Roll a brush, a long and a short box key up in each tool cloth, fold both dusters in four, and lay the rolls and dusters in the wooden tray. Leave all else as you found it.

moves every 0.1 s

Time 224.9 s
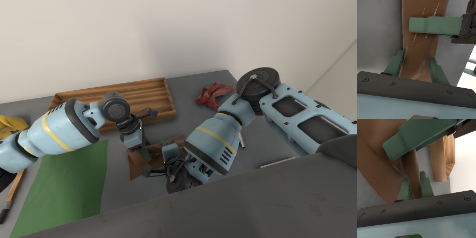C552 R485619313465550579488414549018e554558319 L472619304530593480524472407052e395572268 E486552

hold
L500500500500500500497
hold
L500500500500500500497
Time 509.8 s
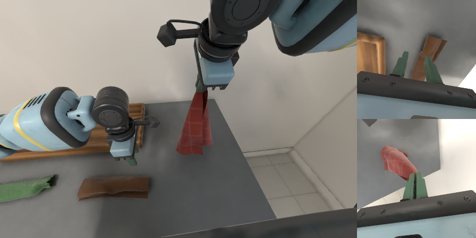C545 R515548328494588547489453587003e594507296 L463602307500600500512500401036e392556280 E493545

hold
hold
R498504501
R495508502499501500500
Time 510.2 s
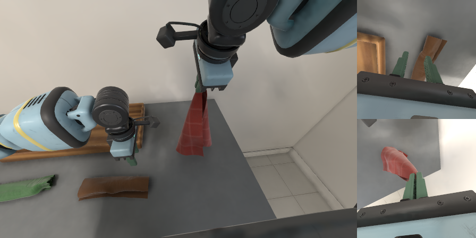C545 R514549329494588547489453588003e594507297 L463602307500600500512500401036e392556280 E493545

R491513502498501500500
R489517503498500500500
R489520503498500500500
R489519503498500500500
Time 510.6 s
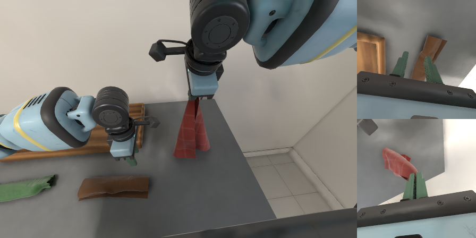C545 R509557330495590544489456589003e590510300 L463602307500600500512500401036e392556280 E493545

R489519503498500500500
R489519504498500500500
R490519506497500500500e490507506
R492519507497500500500e491506505
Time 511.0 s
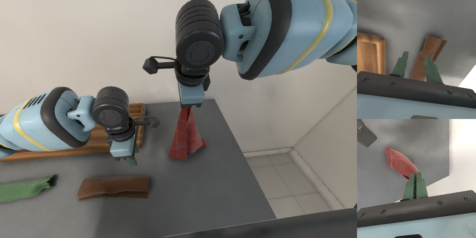C545 R505565332495592540489460591003e585514303 L463602307500600500512500401036e392556280 E493545

R493518509497500500500
R494518510496500500500 L500500500
R495518511496500500500
R495517512497500500500
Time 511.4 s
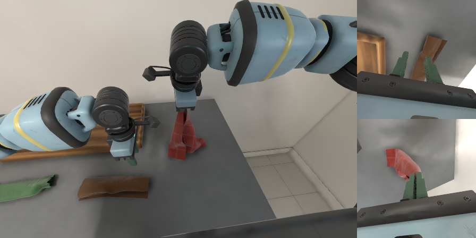C545 R502573337496594535489465593003e581518306 L463602307500600500512500401036e392556280 E493545

R496517513497500500500
R497517513496500499500
R498517514496500499500
R498517514496500500500
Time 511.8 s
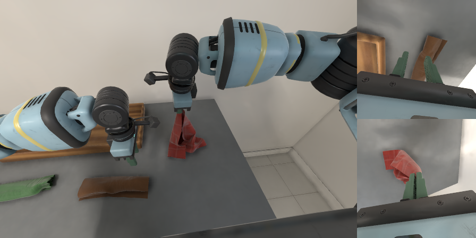C545 R501581343497596529489471595003e578524308 L463602307500600500512500401036e392556280 E493545

R499517514496500500500
R501516514496500500500
R501516514496500500500
R501517514496500500500
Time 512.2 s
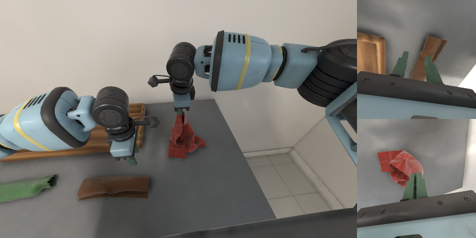C545 R501588349497597523489477597003e576529309 L463602307500600500512500401036e392556280 E493545

R501516514497500499500e491508503
R501515513497500499500e492506502
R500512511497501500500
R500509508497500500500
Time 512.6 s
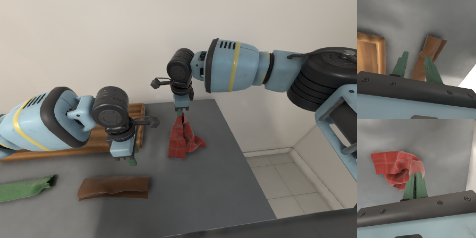C545 R501594354498598518489482598003e572533310 L463602307500600500512500401036e392556280 E493545

R500505504
hold
R500500500
hold
hold
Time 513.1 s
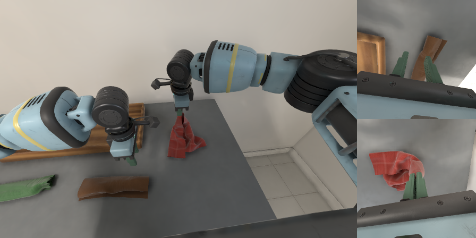C545 R501595355498599517488483598003e571534311 L463602307500600500512500401036e392556280 E493545

R504501501499500501500 L507501502500498500500
R507501502498500503500 L515501503501495500500
R511503502497500505500 L524502505501491500500
R514504502497500506500 L530503507501489500500
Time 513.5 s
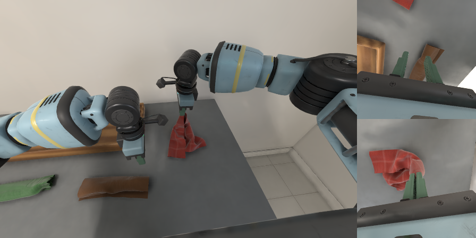C545 R505596355493599514489485598003e575535310 L471602309500600501522501402036e398557283 E493545

R516505503496499506500 L532503508501488501500
R515504504496499506500 L532503508501488501500
R514504503496499506500 L532503508502488500500
R513504503496499506500 L532504507502488500500
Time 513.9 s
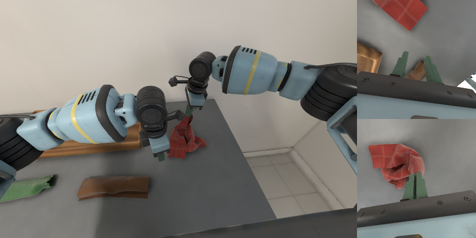C545 R512598357484598508488490599003e584539309 L485604313499600503539503408036e411558289 E493545

R513504503496500507500 L531506508501488500500
R514505503496500506500 L530509509501488500500e530502508
R514505504496500506500 L528514510501489500500e528503506
R513505504496500506500 L527517510501490500500
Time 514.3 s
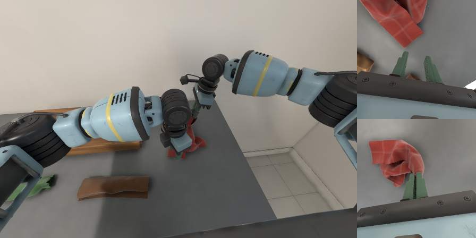C545 R517600358474597502489495599003e590543308 L498609317497600503555504417036e425559293 E493545

R512506503496500506500 L526518510500490500500
R511506503496499506500e508505497 L524518510500490499500
R509505503497499504500 L519515508501492499500
R506502502498500503500 L514510506501495500500
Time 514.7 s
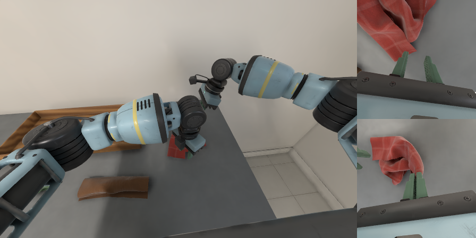C545 R522603360467594496488500599003e594546306 L507616321497600503565504425036e436563293 E493545

R503501500 L507505503
L502502501500499500500
R500501500
hold
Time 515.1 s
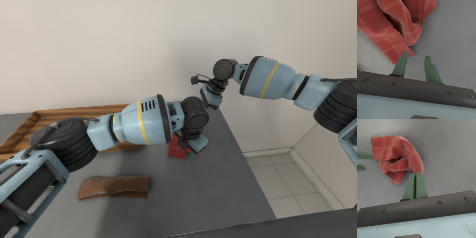C545 R522603360466594496488500599003e595547306 L508617322497600503567504426036e438564293 E493545

hold
hold
L499502499500499500500
L497506499500498500500
L495510499500496500500
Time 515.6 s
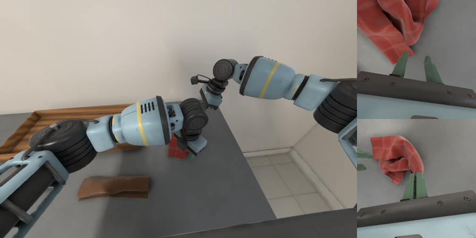C545 R522603360466594496488500599003e594547306 L508619321497600503568504427036e438564293 E493545

L494512499500495500500
L495514500500496500500
L496514500500497500500
L498512500500498500500
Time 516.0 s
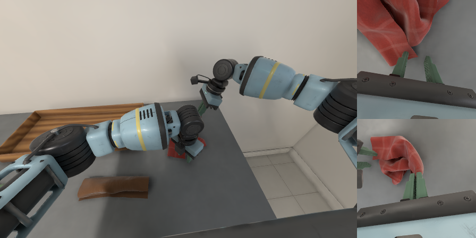C545 R522603360466594496488500599003e594547306 L506625321497600503572504431036e436568292 E493545

L500508500
hold
L500501500
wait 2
L500501500
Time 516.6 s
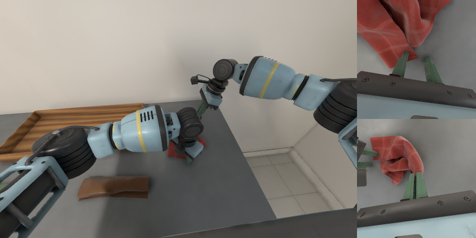C545 R522603360466594496488500599003e594547306 L506626321497600503573505431036e436569292 E493545

L500502500
L500504500
L500504500
L500505500
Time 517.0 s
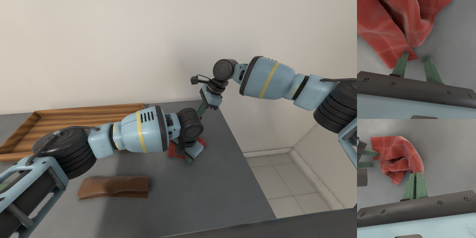C545 R522603360466594496488500599003e594547307 L506627322497600504573505432036e436569292 E493545

L500504500
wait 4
L500504500499500499494
hold
L500503499499500500494
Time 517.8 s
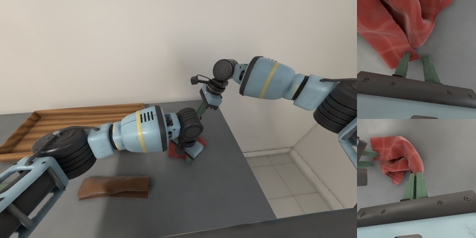C545 R522603360466594496488500599003e594547306 L506626322497600504573505432030e436569292 E493545

hold
L500504498499500499494
hold
L500503499499500500494
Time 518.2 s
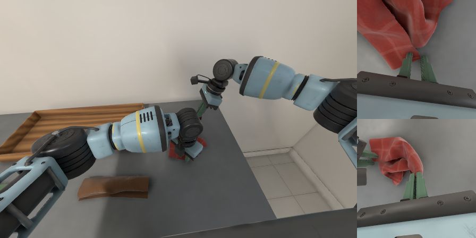C545 R522603360466594496488500599003e594547306 L505626322497600504573505432020e436569292 E493545

L500504499
L501504499499500500495
hold
L501504498499500499497
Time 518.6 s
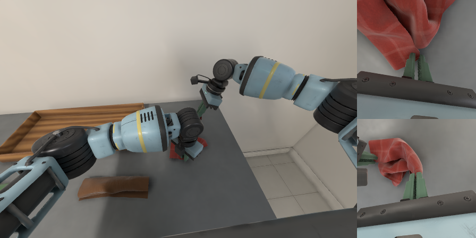C545 R522603360466594496488500599003e595547306 L505626322496600504573505432008e436569292 E493545

hold
L500504499499500500497
hold
hold
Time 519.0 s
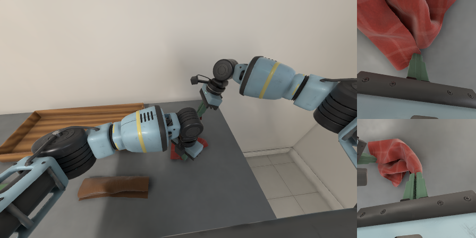C545 R522603360466594496488500599003e594547306 L506626322497600504573505432000e436569292 E493545

hold
L500503499
hold
L500504499
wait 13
L500499499
L500497498
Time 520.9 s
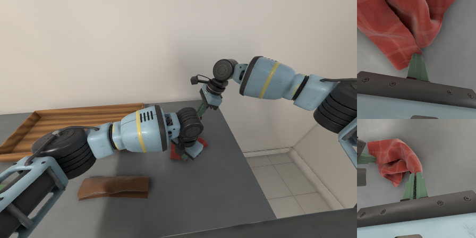C545 R522603360466594496488500599003e594547306 L506626321497600503573505432000e436569292 E493545

L500492499
L500487499499500500500
L500488500
L500492500
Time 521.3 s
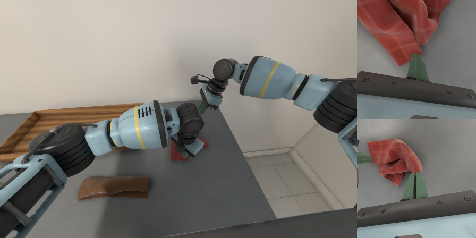C545 R522603360466594496488500599003e594547306 L506621321497600503573504432000e436567292 E493545

L500496500
hold
hold
L501501499500501500527
R500500500 L502502499501501501500
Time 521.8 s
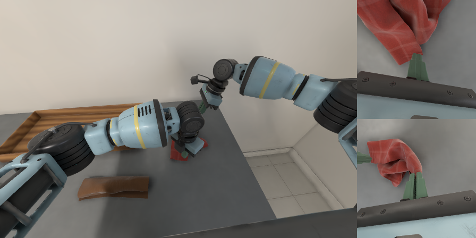C545 R522603360466594496488500599003e594547306 L506621321497600503573504431002e436567292 E493545

L503502498502501502500
L504503498502502502500
L504503498502502502500
L503504498503502502500
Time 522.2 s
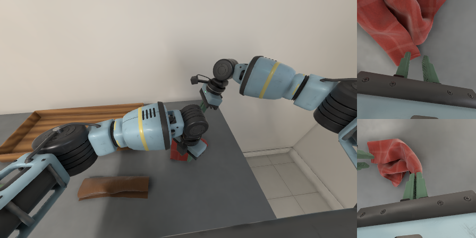C545 R522603360466594496488500599003e594547306 L507622320494600506571508430027e438567292 E493545

L502505498
L501506499
L501506500
L500506500
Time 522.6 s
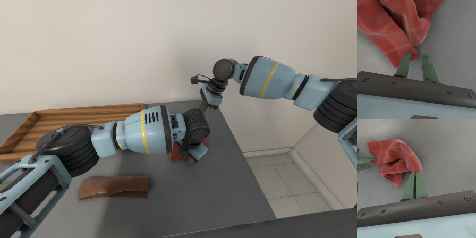C545 R522603360466594496488500599003e594547306 L508624320493599507570510429027e439568292 E493545

L500505500
L500503500
hold
L500501500
hold
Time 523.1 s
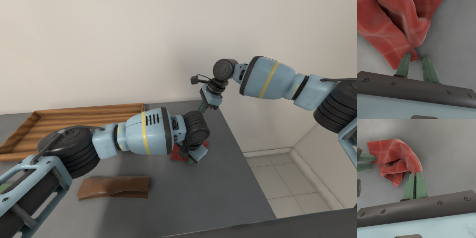C545 R522603360466594496488500599003e594547306 L508626320493599507570510429027e439569292 E493545

hold
L498500501
L497500503
L498500503500499500500
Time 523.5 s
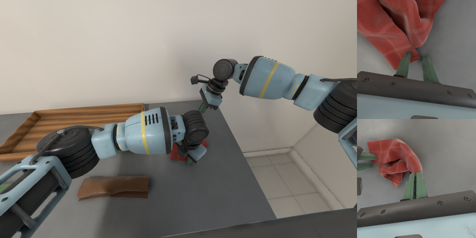C545 R522603360466594496488500599003e594547306 L507626320493599507570510429027e438569292 E493545

L499500501
hold
hold
L500501500
L500502500
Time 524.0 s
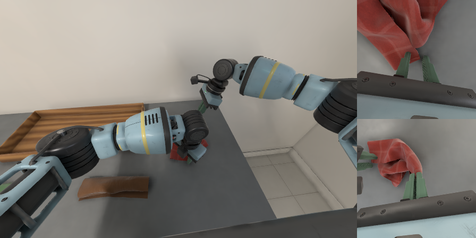C545 R522603360466594496488500599003e594547306 L507626320493599507571510430027e438569292 E493545

L500503500
L500504500
L500505500
hold
L500504500
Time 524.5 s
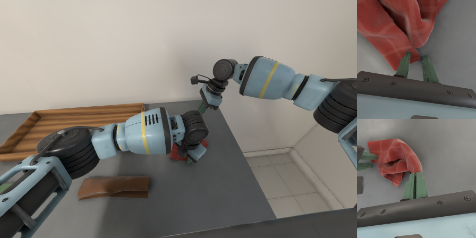C545 R522603360466594496488500599003e594547306 L507626321493600507570510430027e438569292 E493545

hold
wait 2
L500504500500500500494
L500503500
L499503501500500501494
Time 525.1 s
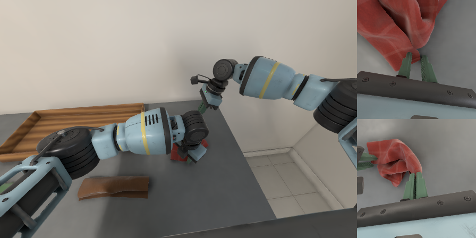C545 R522603360466594496488500599003e594547306 L507626320493600507570510430017e438569292 E493545

L498503501500500501494
L499503500500500500494
L500504500
L500504500500500500496
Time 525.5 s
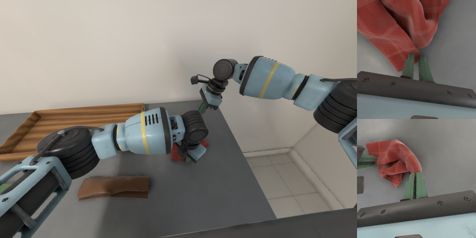C545 R522603360466594496488500599003e594547306 L507626321493599508570510430006e438569292 E493545

hold
L500504499499500500497
hold
hold
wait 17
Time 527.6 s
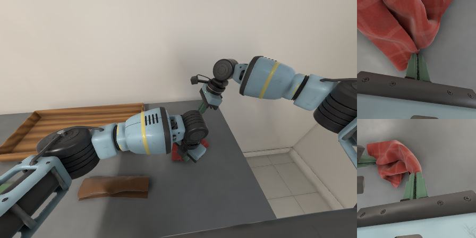C545 R522603360466594496488500599003e594547306 L507626321493599507571510430002e438569292 E493545

R502497500501500499500 L499497500500502500500
R504492499503500499500 L497490501500503501500
R505486498505500498500 L494480504501504501500
R507483498506500497500 L492473505502506501500
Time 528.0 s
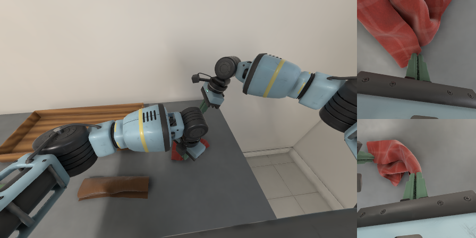C545 R524599359468595500488496599003e597544305 L505622321492599508568511427002e437566292 E493545

R508482498506500496500 L491471506502507502500
R508482499506500497500 L490471508502507502500
R507483499506500497500 L490472510503507502500
R507483500506501497500 L489473511504508503500
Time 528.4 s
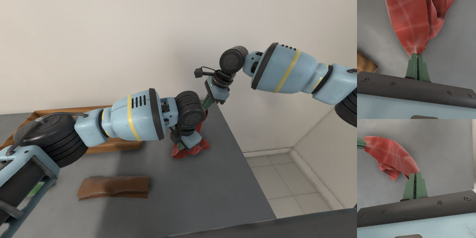C545 R527591359473596510488487598003e601540303 L501609325491599513559516421002e433559294 E493545

R507484500506501497500 L490473512504508503500
R507483500506501497500e508487495 L489473513504507503500e493479502
R507483499506501497500e507486494 L489473513505507503500e492479501
R507482500507501497500 L489473513505508503500e492481500
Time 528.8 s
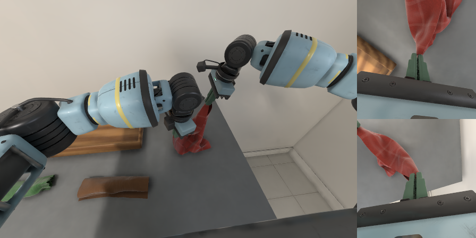C545 R530584359477595519489478597003e604534301 L496597330488597521549524416002e430550295 E493545

R508482500507501497500 L489473513504508502500e493482500
R507484499506501497500 L489474512504507502500
R506482500506501497500 L490473513505508503500
R506481500506501497500 L490473513505508503500
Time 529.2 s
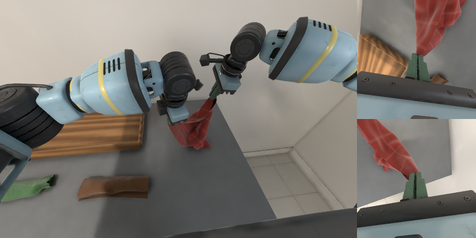C545 R533576359482594529489469594003e607530299 L492585336488595529537531413002e427543294 E493545

R506481500506501497500 L491473514505507502500
R505481500506501497500 L493472515506507502500
R503481500507501497500 L494472515506507502500
R503480501507502497500 L494472515506507501500
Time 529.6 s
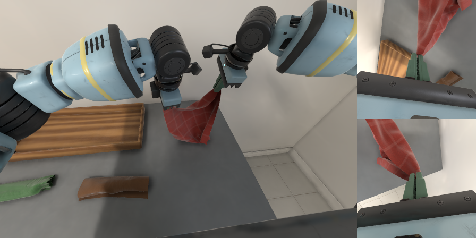C545 R536567359486591538489460591003e608526297 L488572342488592538526540412002e425536293 E493545

R503480500507502497500e501488496 L494473515506507501500
R502480500506502498500e501487496 L495472515506507501500
R502480500506501498500 L495472515506507501500
R502480500506501497500 L495473515506507502500
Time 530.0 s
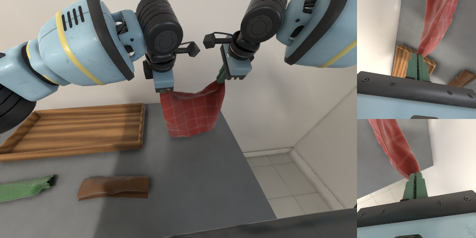C545 R537558359491588547490452587003e609521295 L486559348492588547516548414002e423530292 E493545

R502484501505501498500 L496479512505506502500e496487496
R502488501504501499500 L497484508504504501500
R501494500 L498492505502502500500
hold
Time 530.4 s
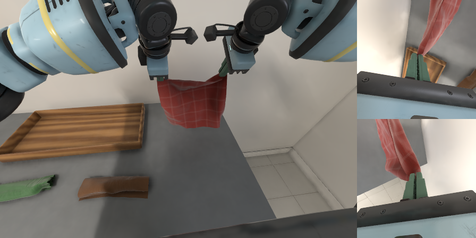C545 R537553359493585552490447584003e609519295 L484553352493585552510553416002e421526291 E493545

L500500500
hold
hold
hold
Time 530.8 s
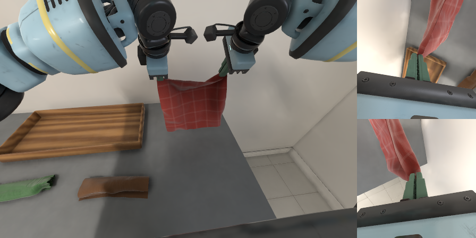C545 R537553359493585552490447584003e609519295 L484553352493585552510553416002e421526291 E493545

hold
hold
hold
hold
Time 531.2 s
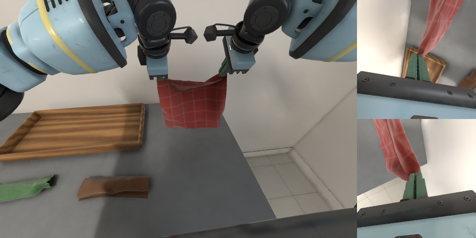C545 R537553359493585552490447584003e609519295 L484553352493585552510553416002e421526291 E493545

hold
hold
hold
hold
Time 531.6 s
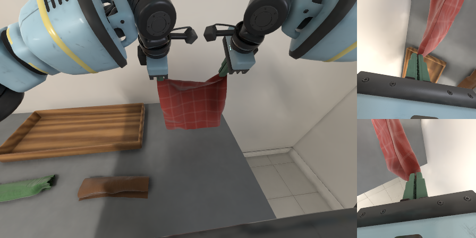C545 R537553359493585552490447584003e609519295 L484553352493585552510553416002e421526291 E493545

hold
hold
hold
hold
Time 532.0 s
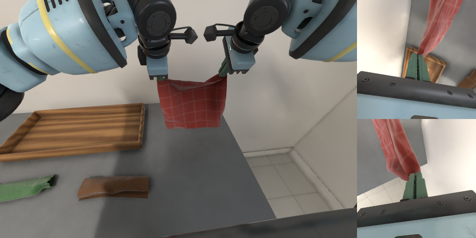C545 R537553359493585552490447584003e609519295 L484553352493585552510553416002e421526291 E493545

hold
hold
hold
hold
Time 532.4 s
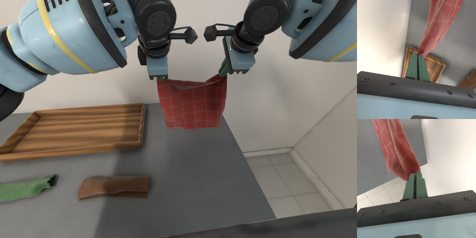C545 R537553359493585552490447584003e609519295 L484553352493585552510553416002e421526291 E493545

hold
hold
hold
L500501500
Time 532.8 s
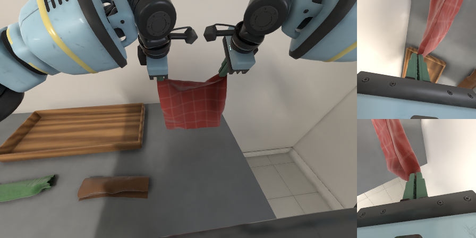C545 R537553359493585552490447584003e609519295 L484553352493585552510553416002e421526291 E493545

R502504497 L499504497
R504510494499500499500 L499509494499500500500
R506516490498500499500 L498514489498500500500
R507519486498500499500 L498518486497500500500
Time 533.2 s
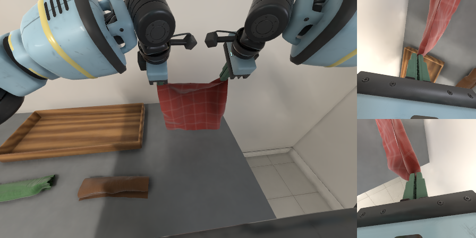C545 R539557356494586551489448585003e611521294 L484556349493586551510552415002e420529291 E493545

R506521484497500500500 L499519483496500499500
R505520482495500500500 L500520482495500499500
R504520481494500499500 L501519481495500500500
R503520481495501499500 L501520481495500500500
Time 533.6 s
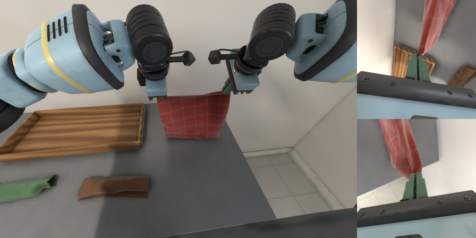C545 R541566349494589546489454588003e615525292 L484565342494589545511546412002e417533291 E493545

R502520481495500499500 L501519481495500500500
R502519481495500499500e505502497 L502519481495500500500
R503519481495500499500 L502520480495500499500e496508500
R503519481495500499500 L502520480495500499500
